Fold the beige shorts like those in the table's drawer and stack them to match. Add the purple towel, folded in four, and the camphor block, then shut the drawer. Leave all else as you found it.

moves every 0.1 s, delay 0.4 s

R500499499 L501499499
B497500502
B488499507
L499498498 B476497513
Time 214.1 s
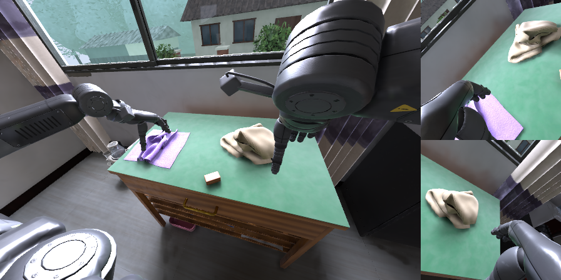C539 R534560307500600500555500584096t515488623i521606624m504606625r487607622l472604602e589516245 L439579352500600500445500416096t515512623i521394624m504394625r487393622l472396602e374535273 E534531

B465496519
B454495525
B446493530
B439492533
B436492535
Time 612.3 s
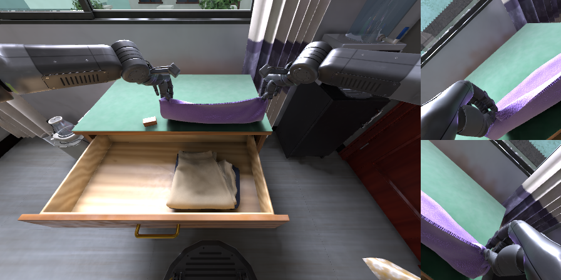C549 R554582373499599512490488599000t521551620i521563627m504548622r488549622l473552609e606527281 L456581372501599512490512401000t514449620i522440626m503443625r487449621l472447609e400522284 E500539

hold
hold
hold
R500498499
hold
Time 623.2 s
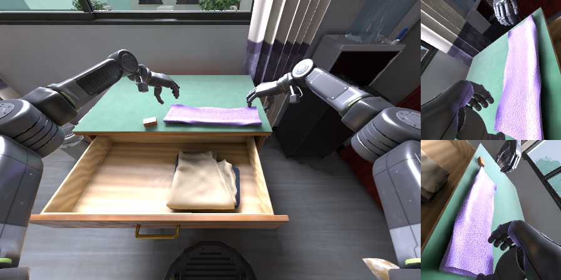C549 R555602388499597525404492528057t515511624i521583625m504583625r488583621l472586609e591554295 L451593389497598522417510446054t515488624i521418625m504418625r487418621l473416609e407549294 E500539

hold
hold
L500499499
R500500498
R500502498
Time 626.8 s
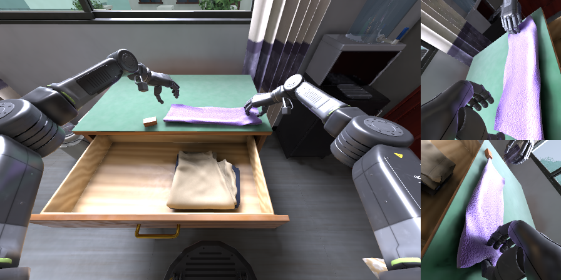C549 R554615389499597525404492528024t517536620i520574625m504576624r488578622l473580609e586560298 L451593390497598522417510446054t515488624i521418625m504418625r487418621l473416609e408549294 E500539

R500504498t498486506i500499501m500500501r499500500
Rt498480507i500503501m500502501r500502500l500502500
R501505498500499498500t498484505i501501501m500500501r500499500l500499500
Rt499489503r500499500
R500505498499500498500t499500500r500497500l500498500
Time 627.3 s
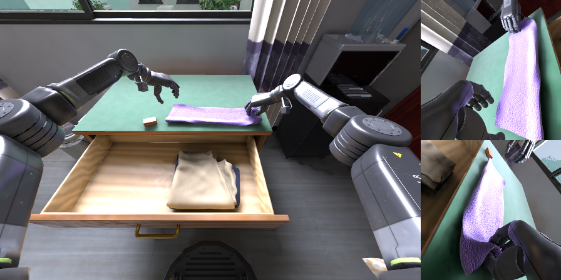C549 R554615389500597524404493528005t517545618i520565624m504566624r488567622l473569609e585560298 L451592390497598522417510445054t515488624i521418625m504418625r487418621l473416609e407549294 E500539

R500505498t500507499r500495500l500495500
R500505498499500498500t502520495i500494499m500496499
R500505498t504532487i500487496m500492497
R500506498499500497500t506539478i499479492m500488495r500498500l500498500
R500506498t505532481r500498500l500498500
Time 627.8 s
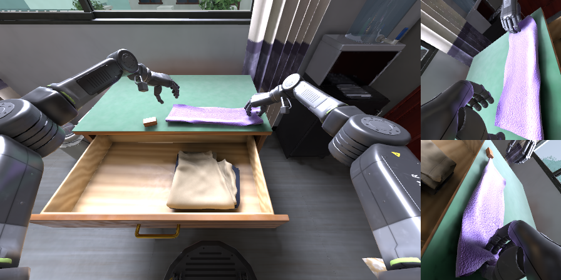C549 R553615390501597524404494528022t515528625i521564625m504566625r487566622l473568609e584560298 L451592390497598522417510445054t515488624i521418625m504418625r487418621l473416609e407549295 E500539

hold
Ri500479492m501490496r500498500l500498500
Rt505531481r500498500l500498500
Rm501489496
Rl500498500
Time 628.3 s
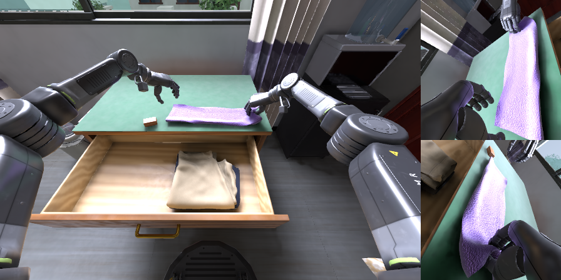C549 R553615390503597524404496528003t516543621i520562624m504562624r487561622l473563609e583560299 L451592390497598522417510446054t515488624i521418625m504418625r487418621l473416609e408549295 E500539

Rt505532481i501478492r500499500
Rm500489496
Rr500499500
Rt503533480i496478491m500487495r500498500l500499500
Ri495478491l500498500
Rt504534479r500498500
Ri501476490m501488495
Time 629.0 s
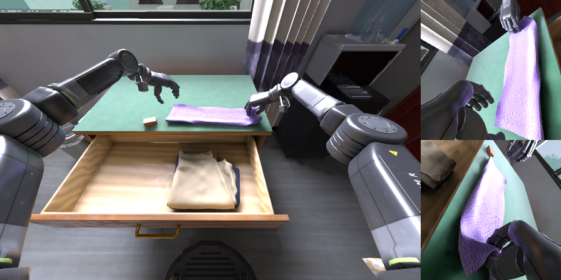C549 R553615390503597524404496528003t518543621i524561625m504562625r487558622l473559609e583560299 L451593390497598522417510445054t515488624i521418625m504418625r487418621l473416609e408549295 E500539

Rt507534479
hold
Rr500499500
hold
hold
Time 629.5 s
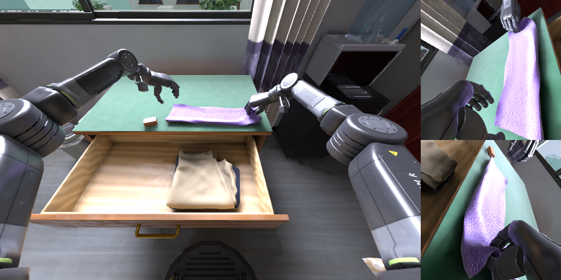C549 R553615390503597524404496528002t515543621i517561624m503559625r487556622l473557609e583560299 L451592390497598522417510445054t515488624i521418625m504418625r487418621l473416609e408549295 E500539

Rm501488495
R501505498
R500501498
R498496498l500499500
R497489498500500500500
R495482497501500501500t506535479
R494478497
R493478498
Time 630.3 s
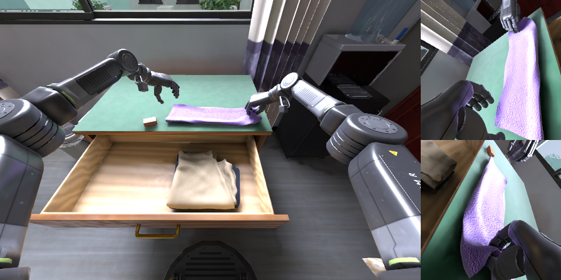C549 R553615390503597524404496528002t515543622i518561625m504559625r487555622l473557609e583559299 L451592390497598522417510446054t515488624i521418625m504418625r487418621l473416609e408549295 E500539

R491479498t506535478i501475490m501488495r500499500
R490481498l500499500
R490481498i499474489m501487494
R489481499t503537477r500499500
R489483498l500499500
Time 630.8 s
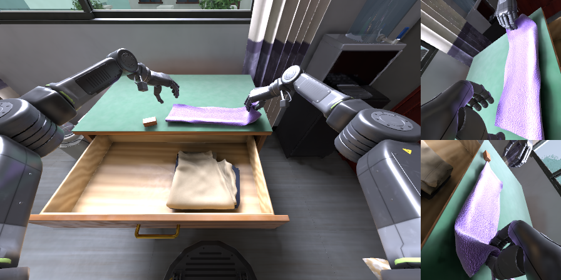C549 R550607389503597524404496528001t515544622i518561625m504559625r487555622l473557609e585556298 L451592389497598522417510446054t515488624i521418625m504418625r487418621l473416609e407549294 E500539

R490486498m501486494r500499500
R493490498
R495492499i496474488
Rr500499500
hold
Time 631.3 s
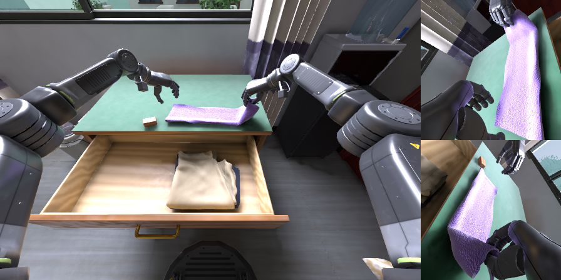C549 R545599389503597524404496528001t518543622i524561626m504559625r487554622l473555609e584551298 L451592389497598522417510446054t515488624i521418625m504418625r487418621l473416609e407549294 E500539

R500499498
hold
hold
hold
hold
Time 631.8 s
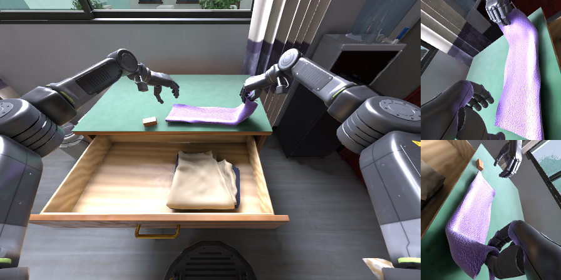C549 R543596389503597524404496528001t517544622i519561626m505558625r487553622l473555609e583550299 L451592389497598522417510446054t515488624i521418625m504418625r487418621l473416609e407549294 E500539

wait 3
R496495498
R493490498e493492504
R488485498500500499500
R486483499
R484482499500500499500
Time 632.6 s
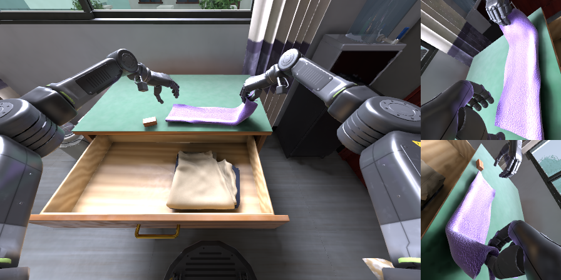C549 R543596389503597524404496528001t517544622i519561626m505558625r487552622l473555609e583550299 L451592389497598522417510446054t515488624i521418625m504418625r487418621l473416609e407549294 E500539

R485482499500500499500
R484482498501500498500
R484483498
R483484498500500499500
R483484499500500499500
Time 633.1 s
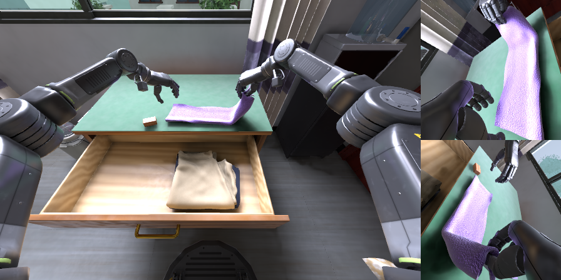C549 R537588389504597524404497528001t517544622i519561626m505558625r487552622l473555609e580545299 L451592389497598522417510445054t515488624i521418625m504418625r487418621l473416609e407549294 E500539

R483485499
R483485499
R482485498500500499500
R482485498
R481486498
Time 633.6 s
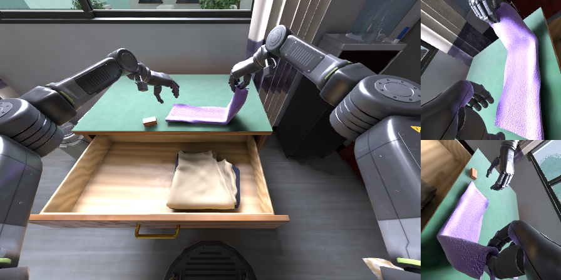C549 R528581389506597524404499528001t517543623i519561626m505558625r487552622l473555609e574541300 L451592389497598522417510445054t515488624i521418625m504418625r487418621l473416609e407549294 E500539

R482487499
R482487499
R482487498
R483489498
R486491498
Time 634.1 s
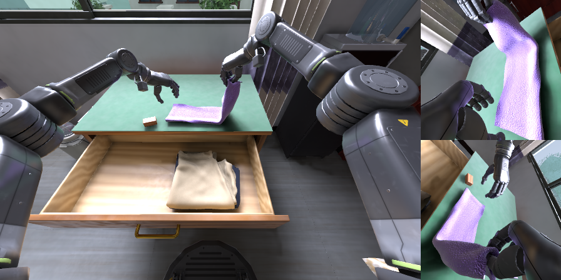C549 R519574390507597524404500528001t517543623i519561626m505558625r487552622l473555609e566537301 L451592389497598522417510446054t515488624i521418625m504418625r487418621l473416609e407549294 E500539

R489493498
R493495498
R497497497
hold
hold
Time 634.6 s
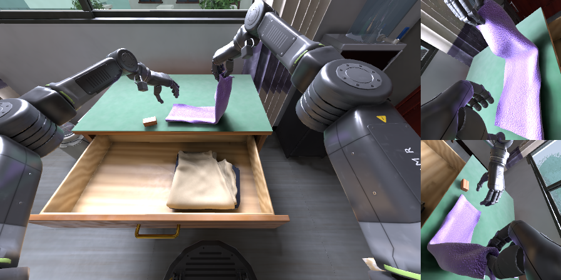C549 R511569390507597524404500527001t517543623i519561626m505558625r487552622l473555609e554535302 L451592389497598522417510445054t515488624i521418625m504418625r487418621l473416609e407549294 E500539

R501499497
hold
hold
R502499497
R503499497 B500501500
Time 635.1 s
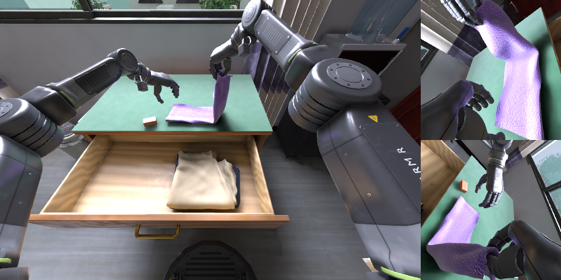C549 R509568390507597524404500528001t517543623i519561626m505558625r487552622l473555609e550535301 L451592389497598522417510446054t515488624i521418625m504418625r487418621l473416609e407549294 E500539

R504499497 B500503500
R505499497 B500504500
R505499496 B500505500
R507499496 B500506500
R510499497 B500508500
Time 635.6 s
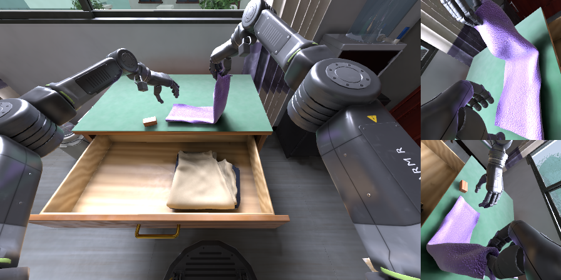C549 R510568390507597524404500527001t517543623i519561626m505558625r487552622l473555609e550535301 L451592389497598522417510446054t515488624i521418625m504418625r487418621l473416609e407549294 E500539

R511499497 B500509500
R511499497 B500510500
R512499497 B501511500
R514499497 B501512500
R515499497e512499498 B500512500
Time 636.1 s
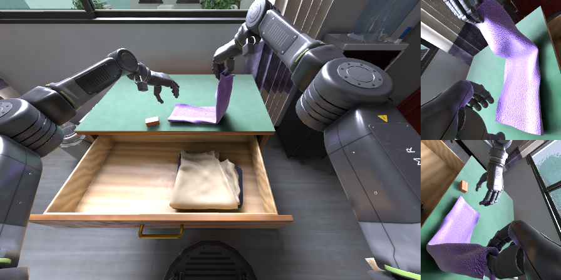C549 R513568390507597524404500528001t517543623i519561626m505558625r487552622l473555609e554535301 L451592389497598522417510446054t515488624i521418625m504418625r487418621l473416609e407549294 E500539

R515499497e510498498 B500513501
R517498497 B500514501
R517499497 B500515500
R517500497 B500516500
R517499497 B501517500
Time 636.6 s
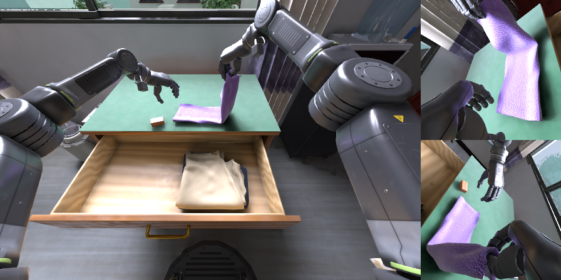C549 R519568390507597524404500528001t517543623i519561626m505558625r487552622l473555609e561534301 L451592389498598521417510445054t515488624i521418625m504418625r487418621l473416609e408549294 E500539

R518499498 B501517500
R518499498 B500516500
R519499497 B500516500
R520499496 B500517500
R520499497 B500518500
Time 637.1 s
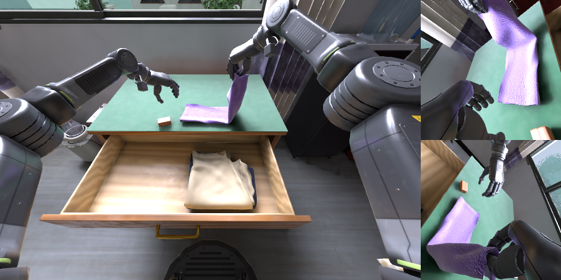C549 R527568390507597524404500528001t517543622i519561626m505558625r487552622l473555609e568534301 L451592389497598522417510446054t515488624i521418625m504418625r487418621l473416609e408549294 E500539

R518499498 B500517501
R518498498 B500517501
R517499498 B500516500
R518499497 B501516500
R518499497 B501516500
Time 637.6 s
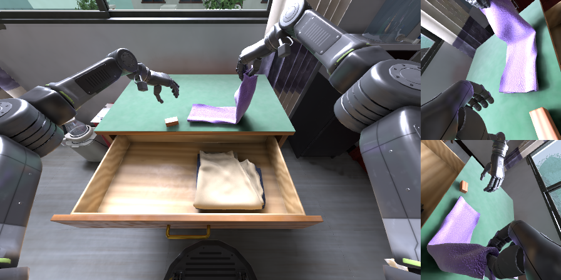C549 R537568389507597524404500528001t517544622i519561626m505558625r487552622l473555609e573534300 L451592389497598522417510445054t515488624i521418625m504418625r487418621l473416609e408549294 E500539

R517499498500501500500 B500515500
R515499498 B500514500
R515498497 B500514501
R515499497 B500513500
R513500497 B500512500
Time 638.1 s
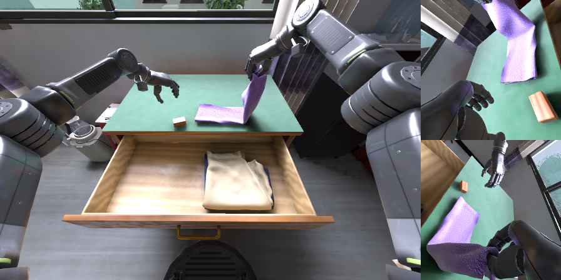C549 R545568389507597524404500528001t517544622i519561626m505558625r487552622l473555609e577535299 L451592389497598522417510446054t515488624i521418625m504418625r487418621l473416609e408549294 E500539

R512499497 B500511500
R511499497 B500510500
R509498497 B500508500
R509499497 B501507500
R507499498 B501507500
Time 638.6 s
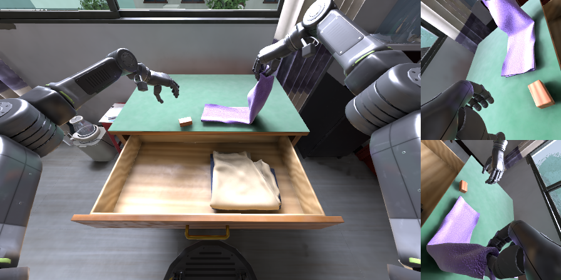C549 R553568389507597524404500528001t517544622i519561626m505558625r487552622l473555609e579535298 L451592389497598522417510445054t515488624i521418625m504418625r487418621l473416609e408549294 E500539

R506500498 B500506500
R503499498 B500504500
B500502500
R502498497
hold
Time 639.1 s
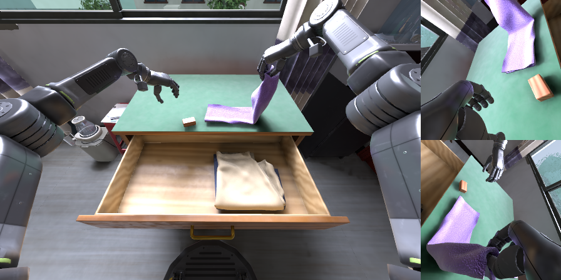C549 R557568389507597524404500528001t517544622i519561626m505558625r487552622l473555609e578535298 L451592389497598522417510446054t515488624i521418625m504418625r487418621l473416609e407549294 E500539

hold
hold
hold
hold
hold
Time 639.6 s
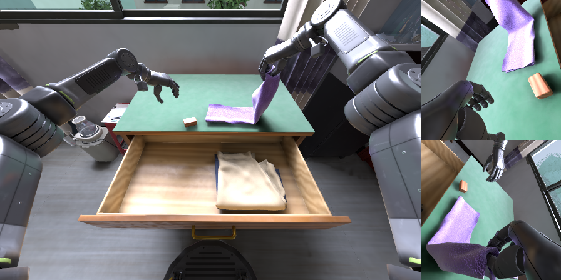C549 R558568389507597524404500528001t517544622i519561626m505558625r487552622l473555609e578535299 L451592389497598522417510446054t515488624i521418625m504418625r487418621l473416609e407549294 E500539

hold
R493500498
R485501498
R477503499
R474505499
R472506499
R473507499
R474508500
R475509500501500501500
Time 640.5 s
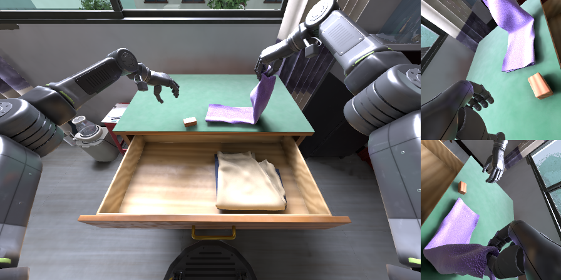C549 R553569390507597524404500528001t517544622i519561626m505558625r487552622l473555609e577536299 L451592389497598522417510446054t515488624i521418625m504418625r487418621l473416609e407549294 E500539

R475511500
R476513499
R476515499501501501500
R477515500
R478517500501500501500e488507503
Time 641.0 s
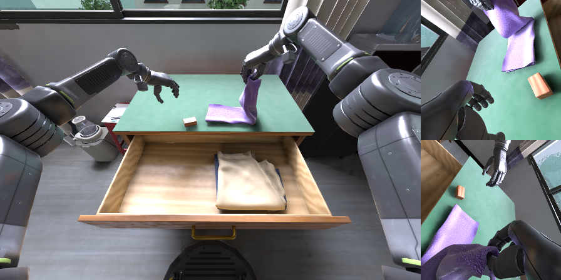C549 R539573390507597524404500528001t517544622i519561626m505558625r487552622l473555609e574538300 L451592389497598522417510446054t515488624i521418625m504418625r487418621l473416609e407549294 E500539

R479518500500500501500
R480518499500500501500
R481519499501500501500
R482519499501500501500
R482520499501500501500
